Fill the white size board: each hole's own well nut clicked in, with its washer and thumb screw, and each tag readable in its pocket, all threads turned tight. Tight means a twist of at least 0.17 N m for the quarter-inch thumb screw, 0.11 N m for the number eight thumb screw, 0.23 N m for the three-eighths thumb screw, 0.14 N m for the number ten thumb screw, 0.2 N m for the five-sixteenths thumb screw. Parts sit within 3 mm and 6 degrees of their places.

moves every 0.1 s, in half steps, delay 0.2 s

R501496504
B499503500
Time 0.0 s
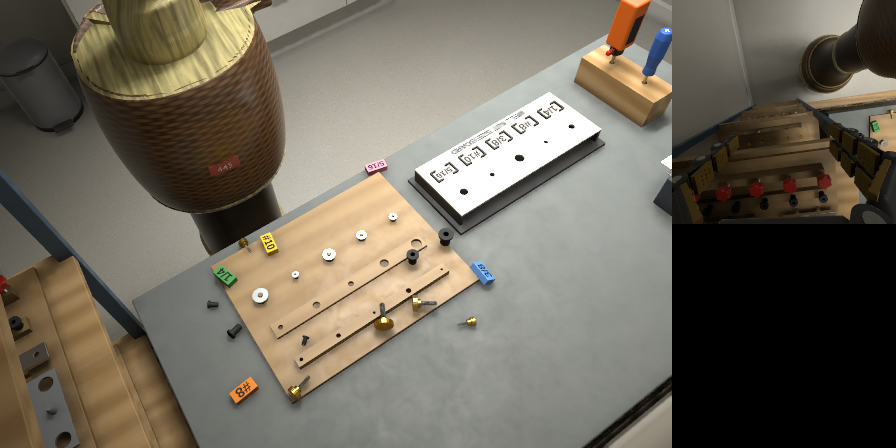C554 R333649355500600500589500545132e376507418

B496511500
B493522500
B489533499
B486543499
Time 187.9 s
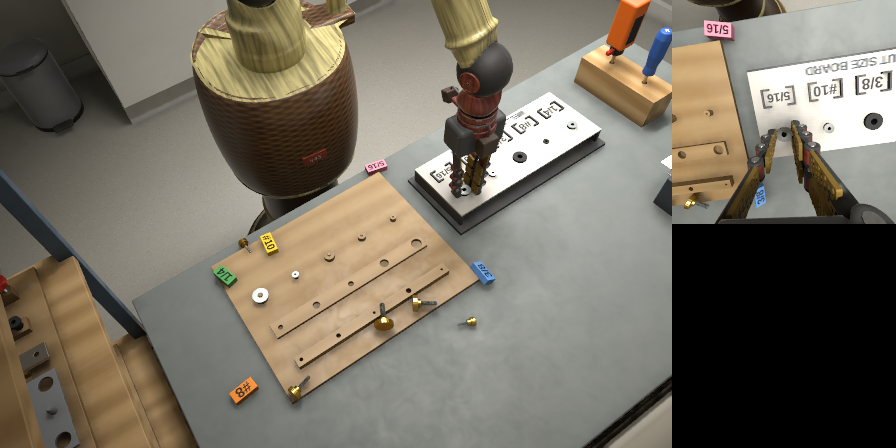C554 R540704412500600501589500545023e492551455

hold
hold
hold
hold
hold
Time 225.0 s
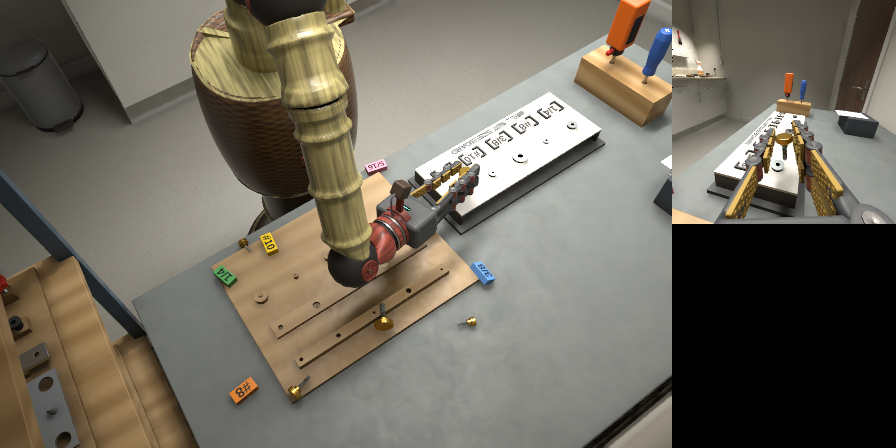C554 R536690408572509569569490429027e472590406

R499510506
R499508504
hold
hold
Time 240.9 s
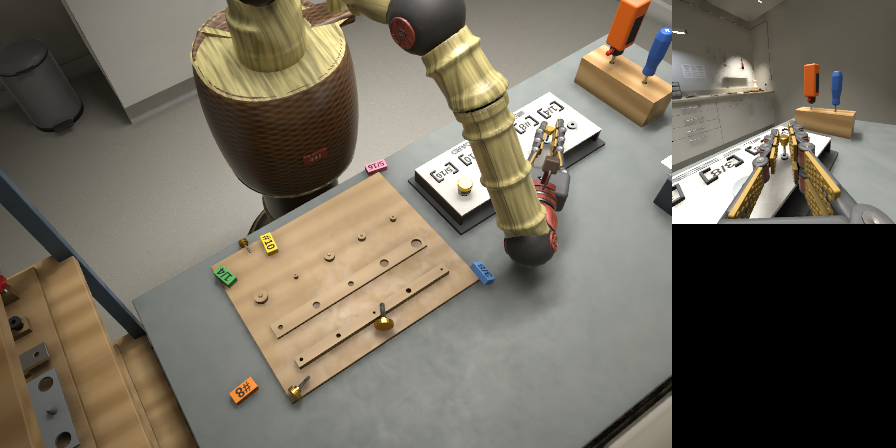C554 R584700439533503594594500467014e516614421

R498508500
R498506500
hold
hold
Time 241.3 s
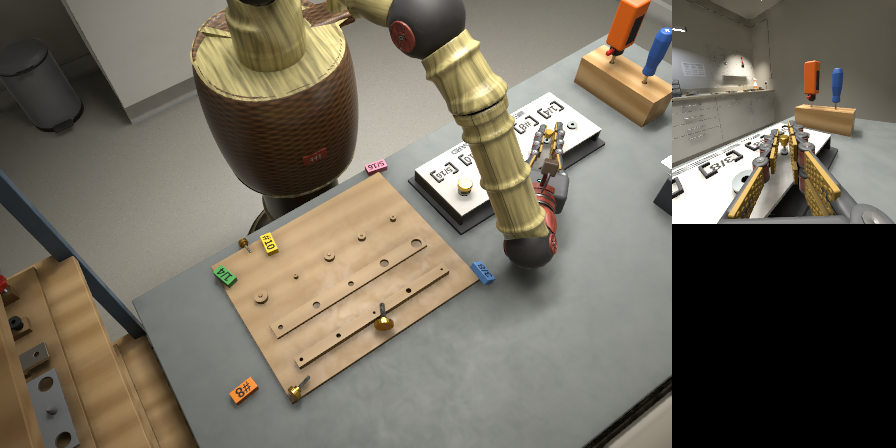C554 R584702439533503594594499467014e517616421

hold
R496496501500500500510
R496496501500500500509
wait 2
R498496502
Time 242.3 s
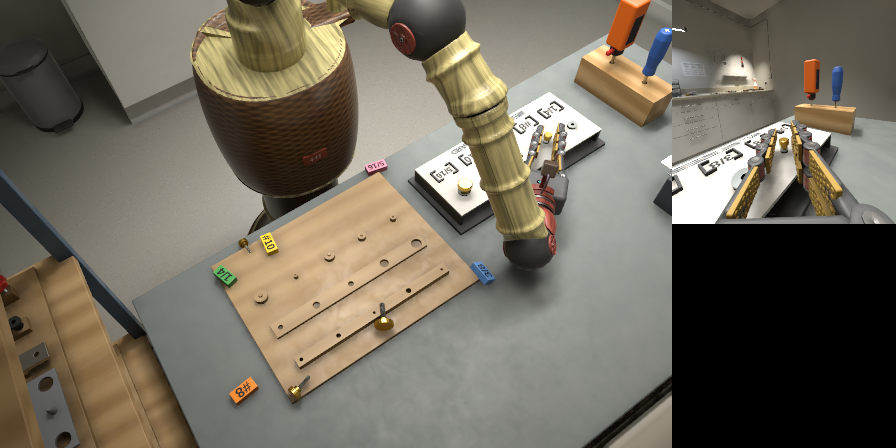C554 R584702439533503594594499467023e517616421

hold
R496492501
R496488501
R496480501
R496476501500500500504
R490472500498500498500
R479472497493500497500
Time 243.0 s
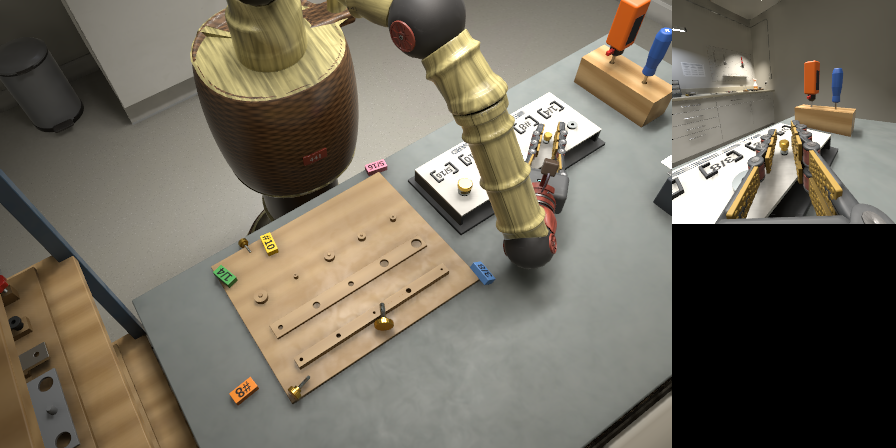C554 R584701439533503594594499467023e516615421

R462476492487502496500
R445482487481502493500
R424488483474502492500
R407494477468502489500
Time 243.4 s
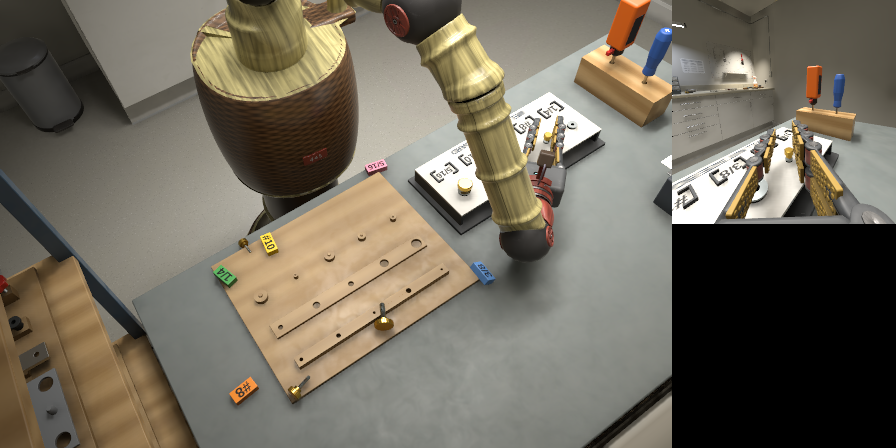C554 R581696438534507594594497466027e514607421

R394496476464502490500
R386498473460500489500
R383498471458498489500
R381500472458496489500
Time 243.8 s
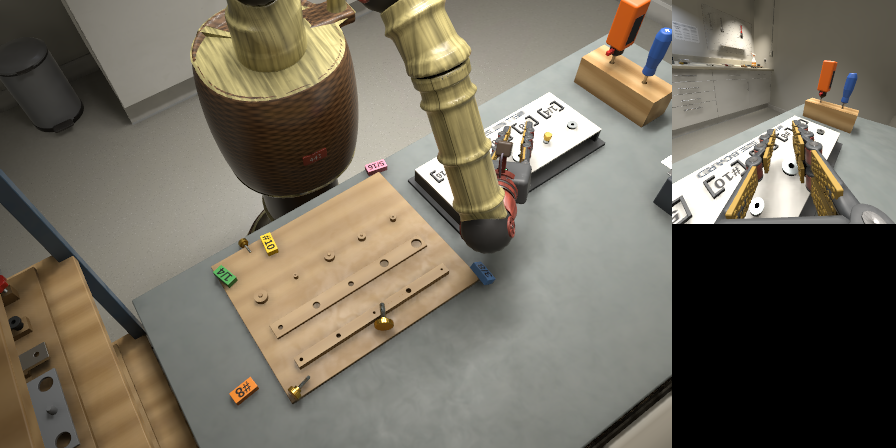C554 R564695433538523590592483465027e502592419

R381500472458496491500
R383502471456494493500
R383502471456492493500
R381504472456490493500
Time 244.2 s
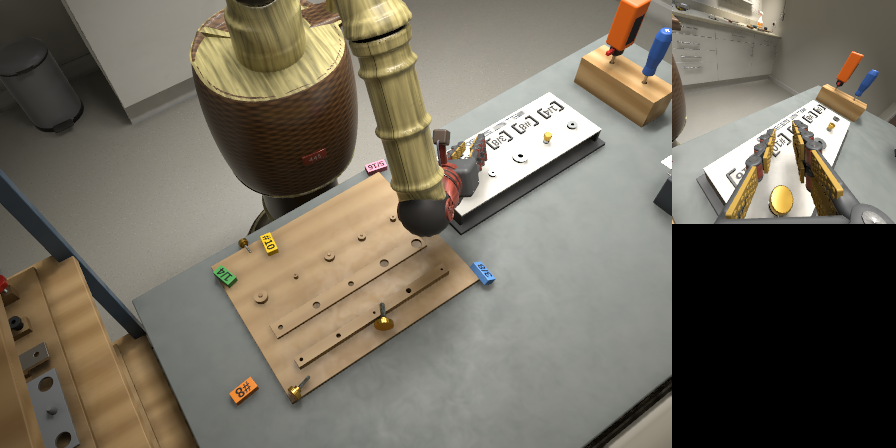C554 R540696427541544580590467473027e485576421

R381506470457490495500
R381506470457490497500
R383508469457488497500
R383508469457488499500
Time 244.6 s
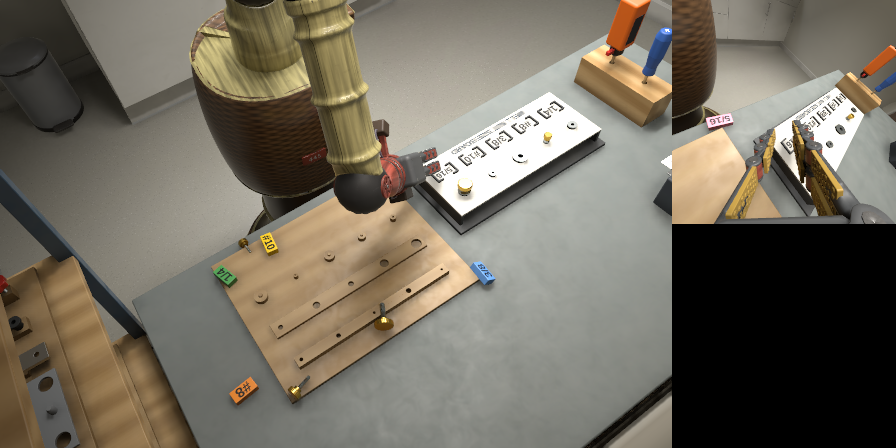C554 R517697421541564566589456488027e470563427

R383506471458486501500
R383506469458486501500
R381506470458486503500
R381508470458486505500
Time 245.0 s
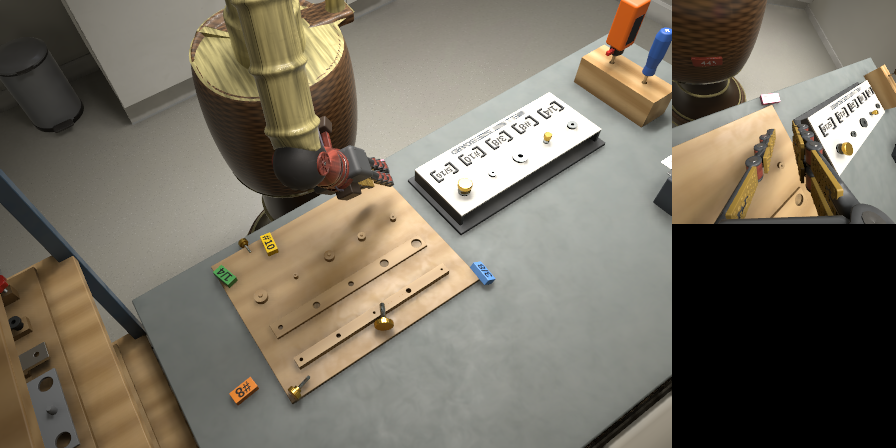C554 R494699415539579548588452508027e456554434

R383506469459484507500
R383506469459482507500
R383506469459484509500
R383508471461484511500
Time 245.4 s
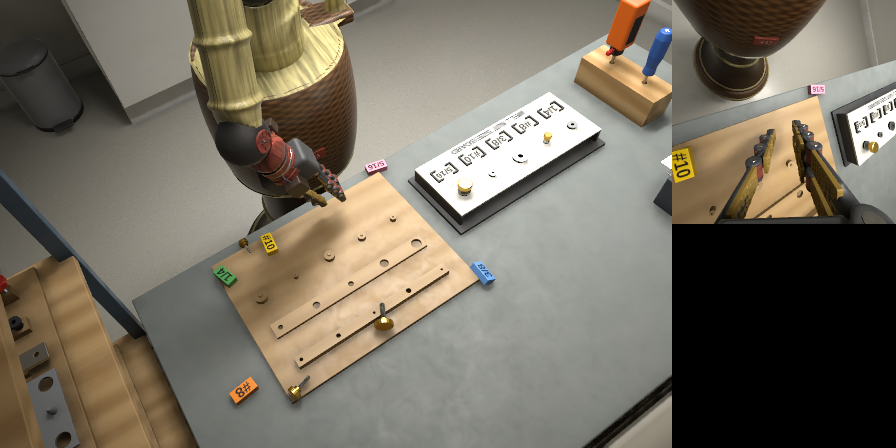C554 R470701408535590527586458529027e445548443

R387508471462484513500
R391508470464484512500
R404510474468486514500
R419512477472488513500
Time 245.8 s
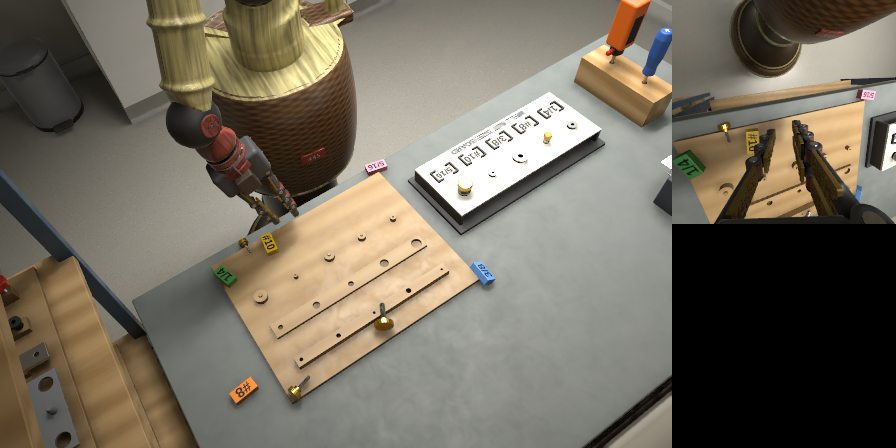C554 R447703402529596505583472548027e435546451

R440512484479492510500
R458512491485494507500
R477510494
R491508497
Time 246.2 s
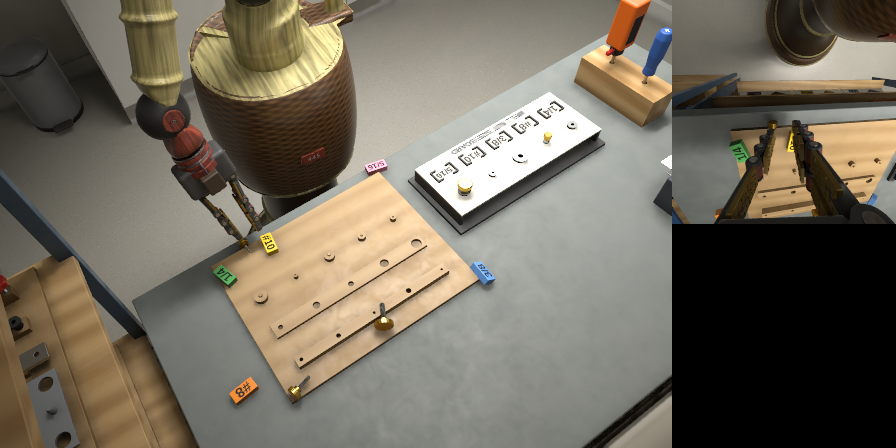C554 R431705397523597489580488558027e430548455

R500504500498500502500
hold
hold
hold
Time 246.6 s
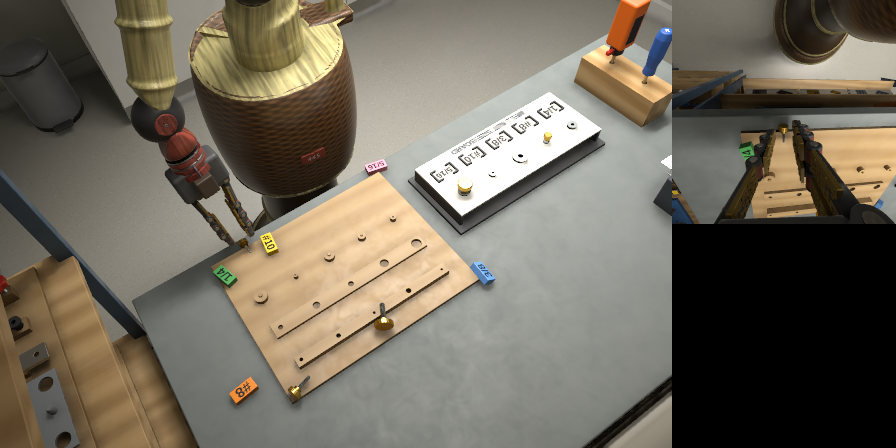C554 R428708396522597486579491560027e428550455

hold
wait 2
R503498504
hold
hold
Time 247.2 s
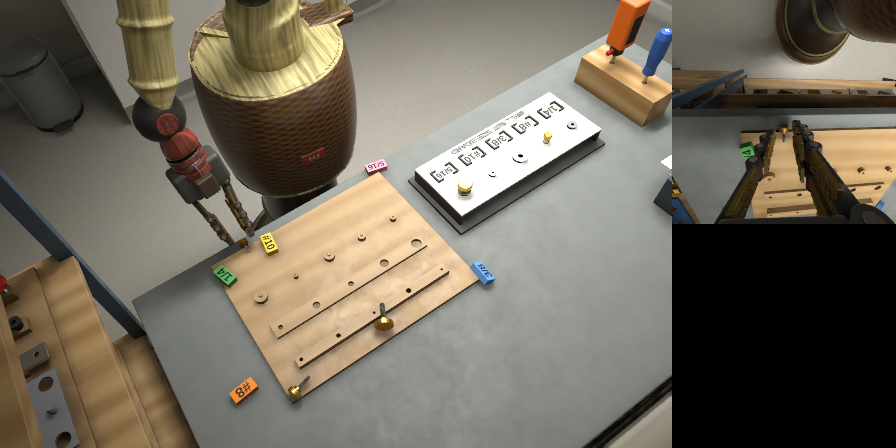C554 R428708396521597485580492560027e429550455

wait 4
R501500504500500500497
R501506504500502500500
R501512504
R500514502
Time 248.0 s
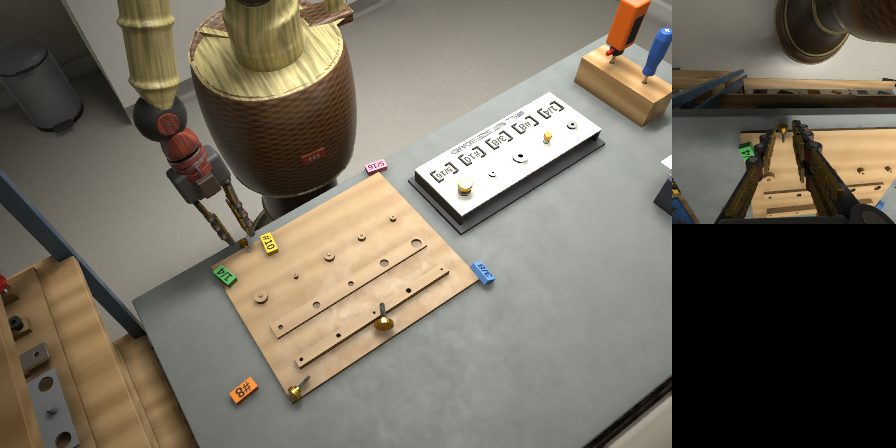C554 R428708396521597485580492560027e429550455

R500516502
R501516504500502500500
R501514504
R503508504
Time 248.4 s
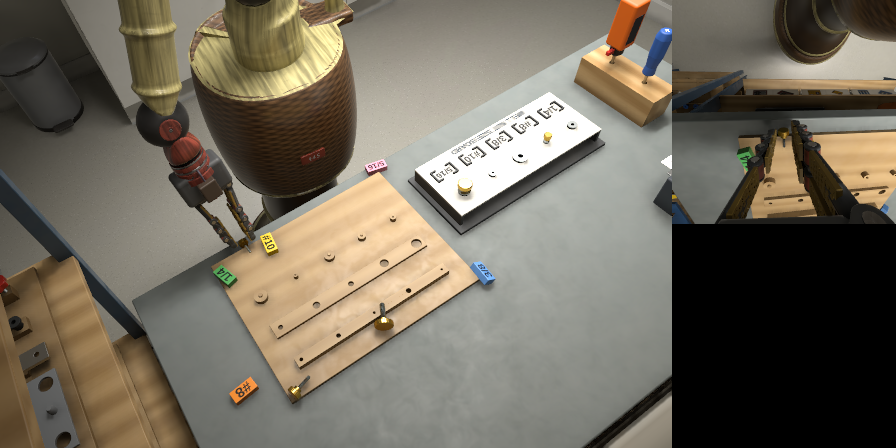C554 R428711396521597485580491559024e428552453

hold
R500498502
hold
R500496502500500500476
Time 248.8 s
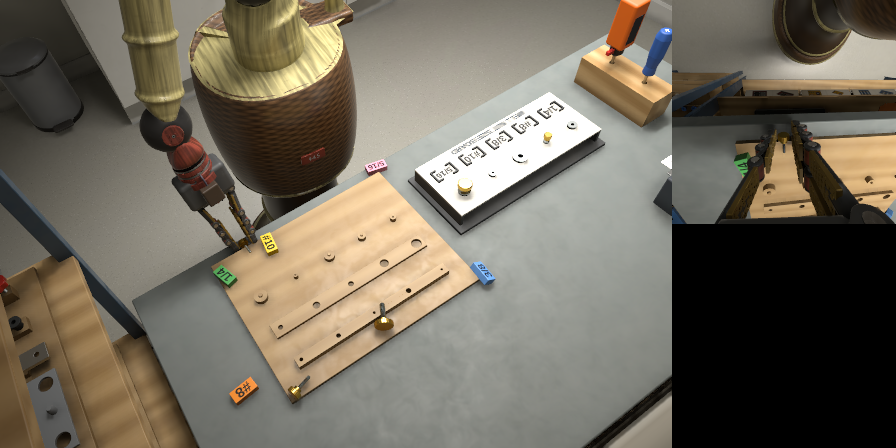C554 R428714396521597485580491559024e428554452

hold
hold
hold
R500498502
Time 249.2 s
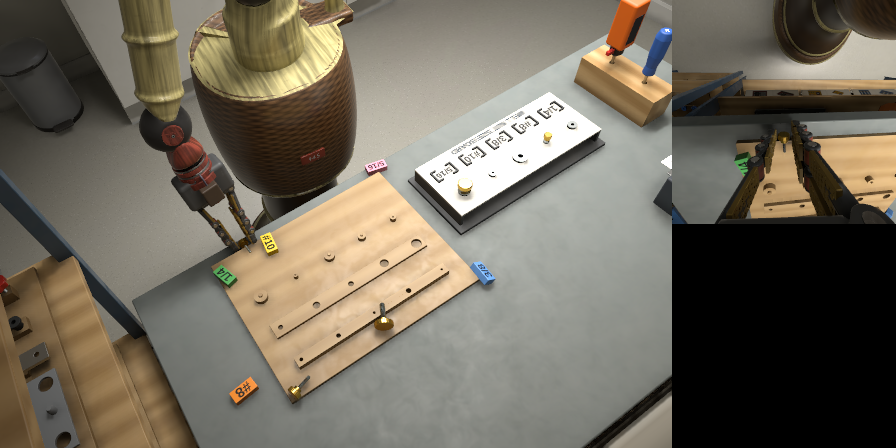C554 R428714396521597486580491559024e428554452

hold
hold
hold
hold
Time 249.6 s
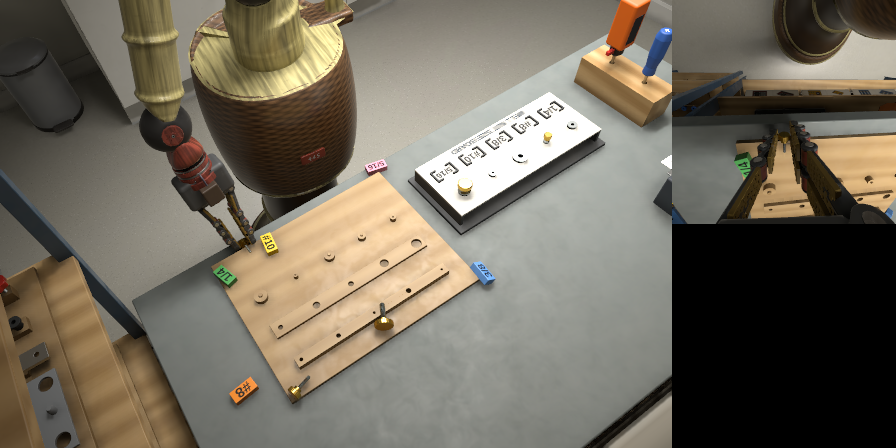C554 R428714396521597486580491559018e428554452

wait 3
R500494502
R500488502
R500482502
R503478504
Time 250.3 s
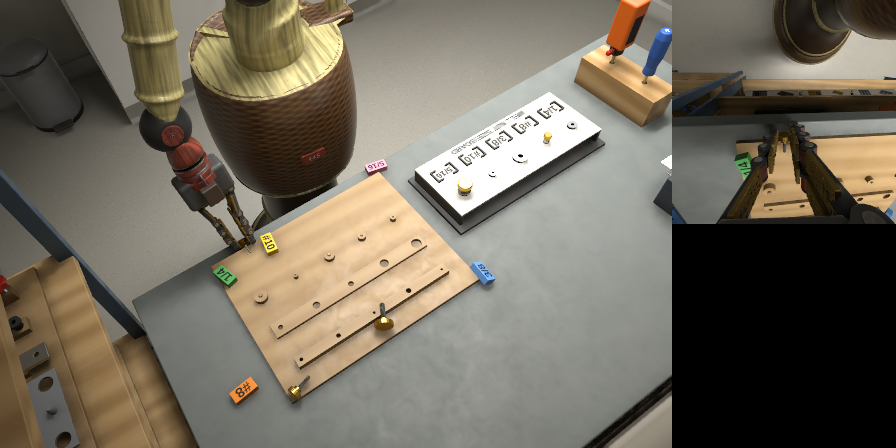C554 R428714396521597486580491559018e428554452

R509474505502500500500
R517470505506502499500
R532466507512504498500
R548468510518506497500
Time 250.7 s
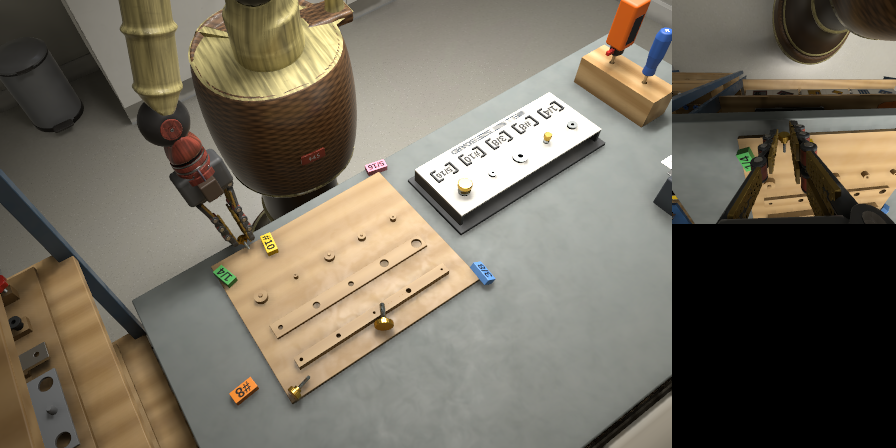C554 R428710396521597486581491559018e429551454

R565468513526508498500
R582472516532510497500
R594474518536514496500
R603476521540514495500
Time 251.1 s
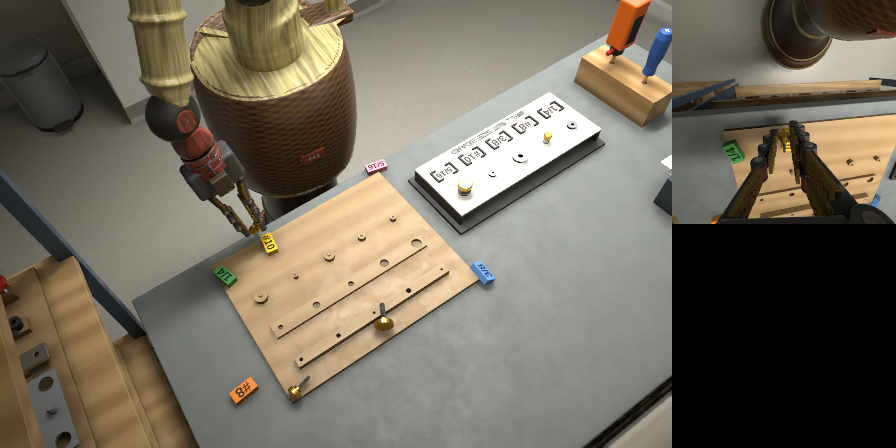C554 R437704398522598496583484554018e433546452

R607478522542514497500
R607480520542514497500
R607482520542514499500
R609482520542514499500
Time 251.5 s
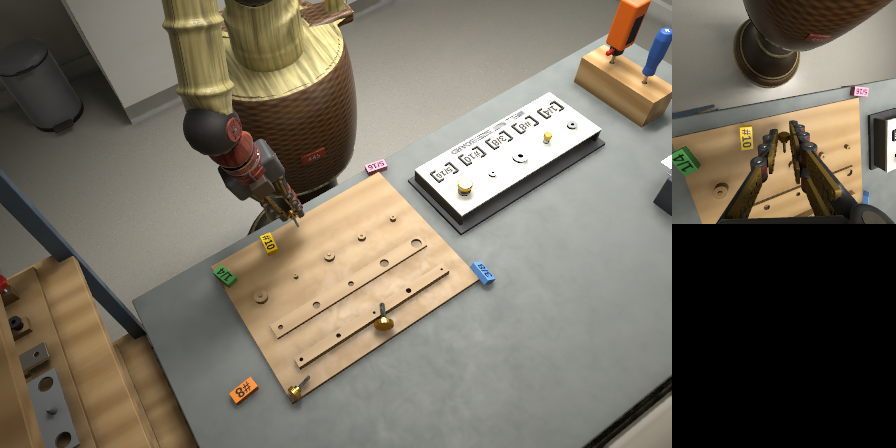C554 R457700402523595519587471540018e442546446

R609482520543514501500
R609482520543514503500
R609482520543512505500
R607482520544512507500
